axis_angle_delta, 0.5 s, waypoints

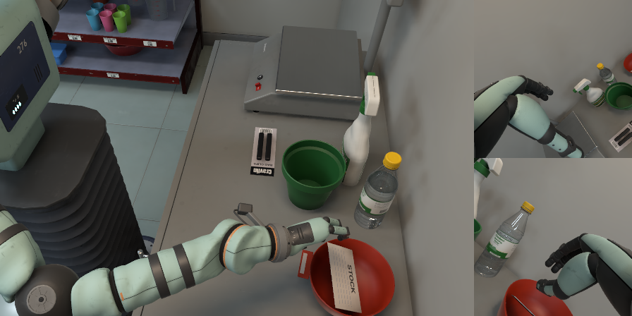R 709 -165 140, 52 36 -78, 80 13 59, 22, tips 13 22 104, 18 57 106, 3 57 105. L 518 162 567, 0 0 -100, -100 0 0, 81, tips 13 10 103, 18 -89 104, 3 -90 105. Camera 594 -580 820, -9 65 -76, 99 14 0

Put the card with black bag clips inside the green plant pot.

right position: -8.0 16.2 2.0; rotation: -0.46 0.83 -0.31 18.0; gripper: 5.3; thumb: 0.0 -1.6 0.0; index: 0.0 1.5 0.0; middle: 0.0 1.5 0.0
left position: 0.0 0.1 0.0
